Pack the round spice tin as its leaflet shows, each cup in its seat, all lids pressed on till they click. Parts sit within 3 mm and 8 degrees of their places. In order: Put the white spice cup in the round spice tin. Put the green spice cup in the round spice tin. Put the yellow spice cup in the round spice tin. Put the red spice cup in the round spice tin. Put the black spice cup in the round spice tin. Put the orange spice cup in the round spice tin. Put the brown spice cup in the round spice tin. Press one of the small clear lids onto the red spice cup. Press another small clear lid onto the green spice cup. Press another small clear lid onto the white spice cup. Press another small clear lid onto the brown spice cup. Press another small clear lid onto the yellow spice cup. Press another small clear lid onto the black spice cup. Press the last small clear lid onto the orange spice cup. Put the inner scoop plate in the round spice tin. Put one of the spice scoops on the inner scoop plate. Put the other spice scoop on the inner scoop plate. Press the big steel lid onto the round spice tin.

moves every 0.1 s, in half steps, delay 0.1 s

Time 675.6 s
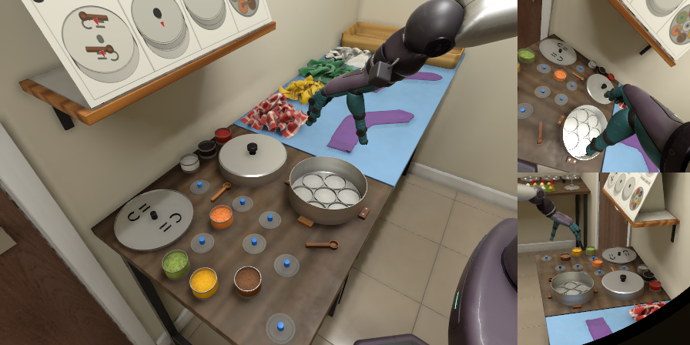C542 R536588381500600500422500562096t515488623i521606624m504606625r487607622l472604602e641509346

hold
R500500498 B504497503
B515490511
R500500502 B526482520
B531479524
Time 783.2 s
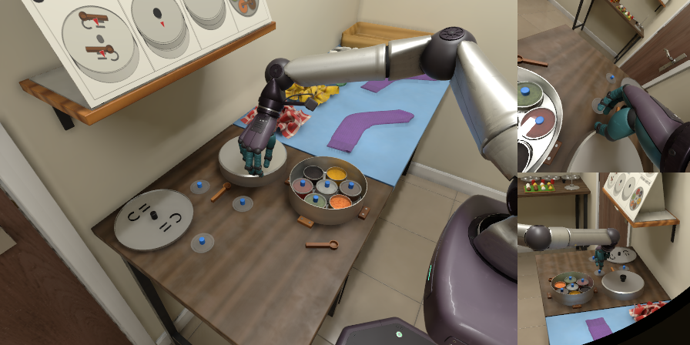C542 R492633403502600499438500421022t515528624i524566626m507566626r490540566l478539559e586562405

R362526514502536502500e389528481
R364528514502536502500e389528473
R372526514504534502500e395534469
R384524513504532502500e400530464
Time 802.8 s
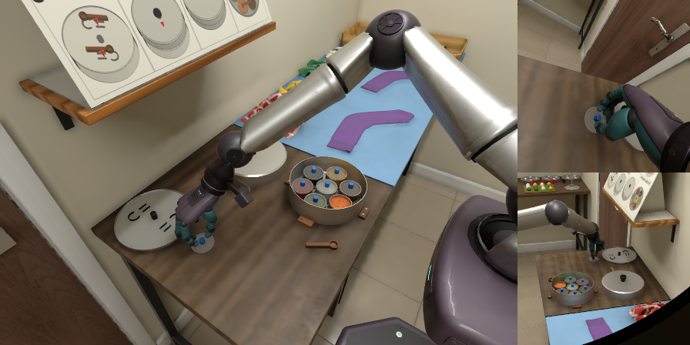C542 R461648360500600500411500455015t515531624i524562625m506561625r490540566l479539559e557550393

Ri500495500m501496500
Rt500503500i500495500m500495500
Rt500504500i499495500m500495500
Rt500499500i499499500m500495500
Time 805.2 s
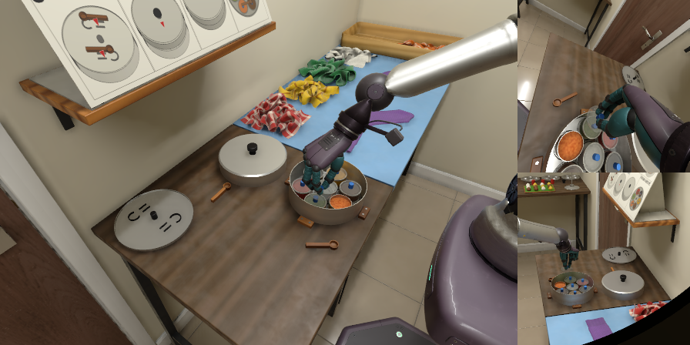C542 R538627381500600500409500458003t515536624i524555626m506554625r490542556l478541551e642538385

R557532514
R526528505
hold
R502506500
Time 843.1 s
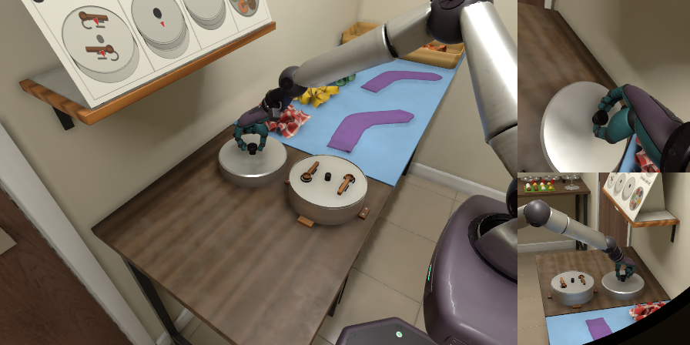C542 R490639434500600500403500524032t515523624i524570626m507571625r490541566l478539559e586540399

Rt500499500i500494500m500496500
Ri500494500m500495500
Rt500498500i500494500m500495500
Ri500498500
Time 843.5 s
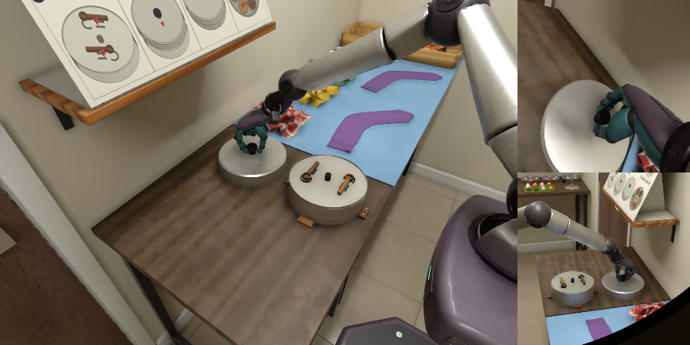C542 R490640434500600500403500524026t515523625i524563626m507565625r490541566l478539559e585541399

Rm500495500
Rm500495500
Rt500505499i499496499m499499499
R504498500t501511498i499493498m499497498r500500498l501500499
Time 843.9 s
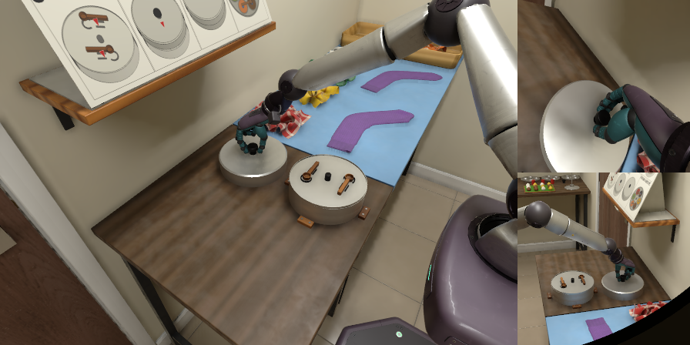C542 R490640434500600500403500524024t515522625i524562626m507561626r490541566l478539559e585541399

Rt501515497i499492498m499496498r500500497l501500497
Rt501513497
Rt501513497i499492497m500495498r500500497l501500497
Ri498491497r500500497
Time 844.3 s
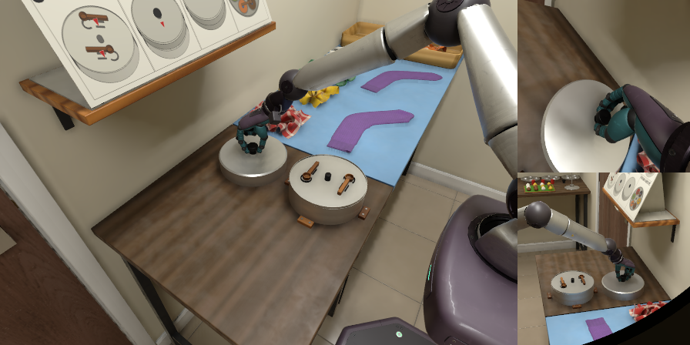C542 R490640434500600500403500524019t515526624i524560626m506561625r490541563l479539556e586541399

Rr500500497l500500498
Rt502513497m500495498r500500497l500500498
Rl500500498
Ri499491497r500501497l500501498
Rt502514497
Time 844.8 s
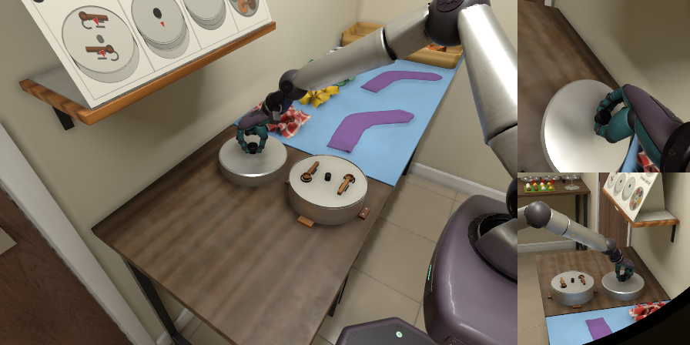C542 R490640434500600500403500524019t515526624i524560625m506560624r490540559l479539553e586541399

Rm500495498r500501498l500501499
R502490498i498491497r499501498l500501499
R502476498t502515496m500494497
R504448496i498490497r499501499l500501499
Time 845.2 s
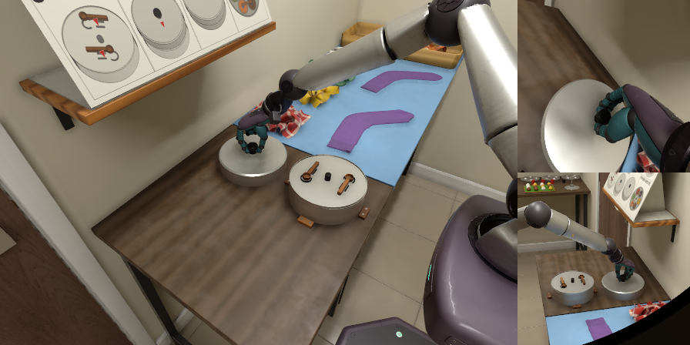C542 R490640434500600500403500524018t515526624i525560625m506560624r490542557l478541551e586541399

R508418492r500501499e523458483
R521396481t502516496
R539388470i497490497
R560402455
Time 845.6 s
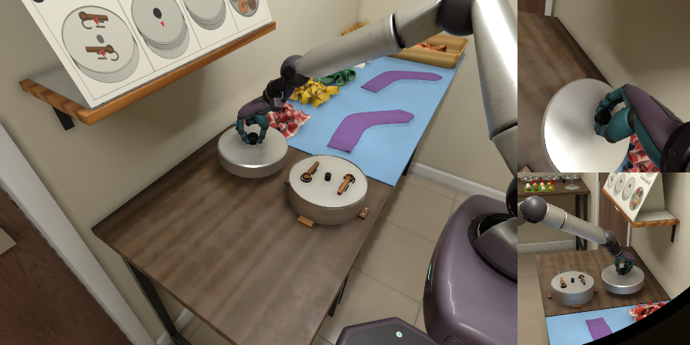C542 R491628433500600500403500524018t515526624i525559625m507560624r490543556l478542551e589534396

R577422441
R591448430
R597468426498500498500
R601484424
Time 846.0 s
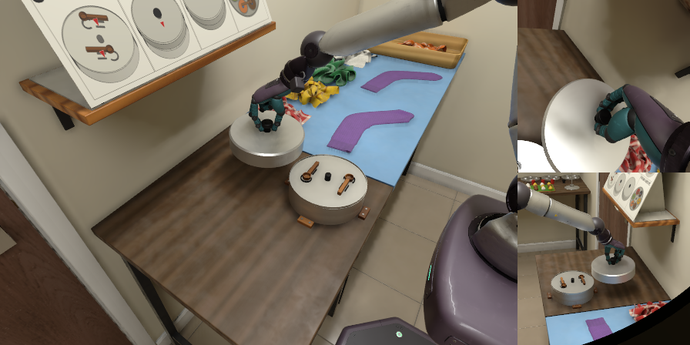C542 R505613423500600501403500524018t515526624i524559626m506560624r490543556l478542551e605518385

R605496421
R605502419
R607504419
R599506424
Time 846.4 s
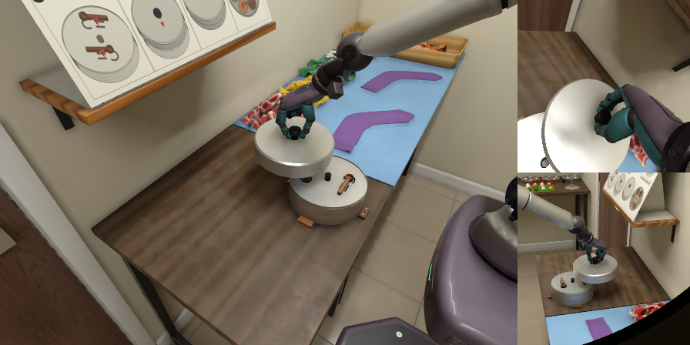C542 R521612412500600500403500524018t515526624i524559626m506560624r490543556l478542551e615512377

R591510432
R572514445
R550518462
R527516479
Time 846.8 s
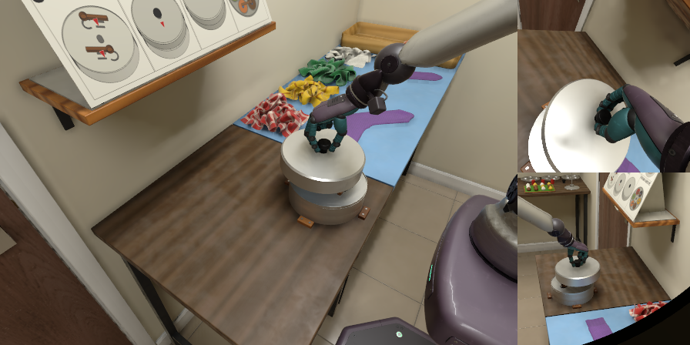C542 R538614399500600500403500524018t515526624i524559626m506560624r490543556l478542551e629509366

R512508491500500498500
R504502496
hold
hold
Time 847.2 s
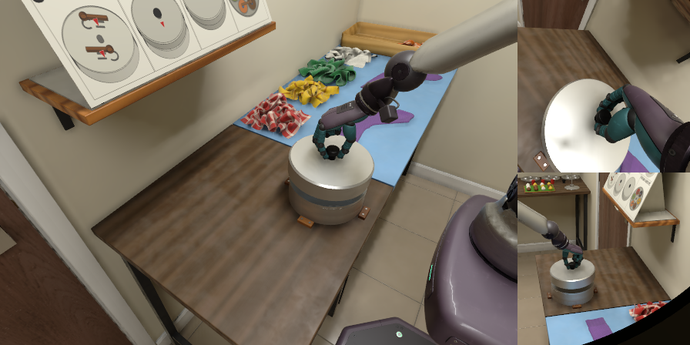C542 R540616397501600500403501524018t515526624i524559626m506560624r490543556l478542551e629508365

hold
hold
hold
R500500500
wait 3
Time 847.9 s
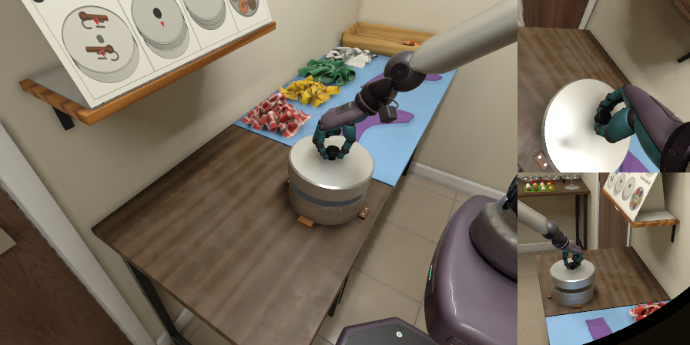C542 R540616397501600500403501524018t515526624i524559626m506560624r490543556l478542551e629509365

R500508498500500498500
R500518498498500496500
R500528498498500494500
R500530500
R500532498
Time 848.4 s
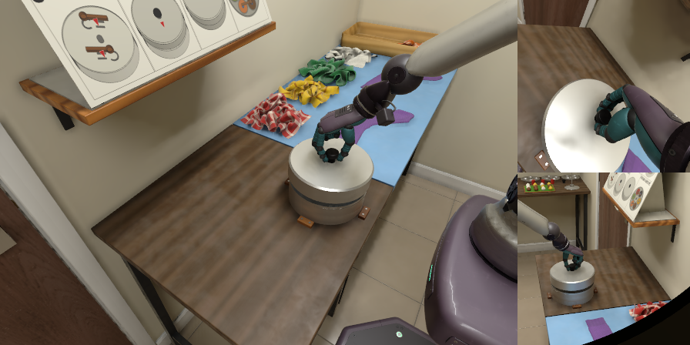C542 R540619397503600499403503524018t515526624i524559626m506560624r490543556l478542551e627509367

R500530498500500498500
R500532498
R500530498
R500528498
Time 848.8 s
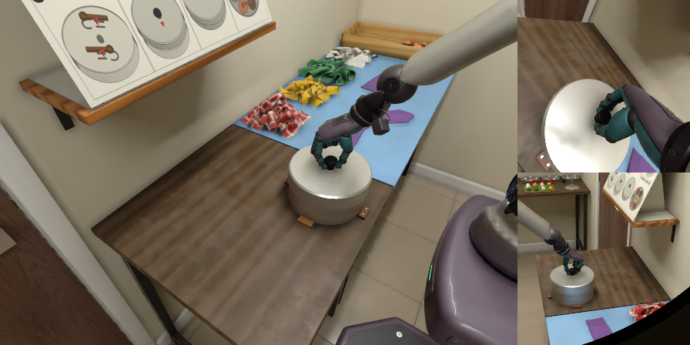C542 R540625397505600498403505524018t515526624i524559626m506560624r490543556l478542551e623510371

R502524498
R502522498t503516496m499495498
R502524498
R504524498t502517495i499492497
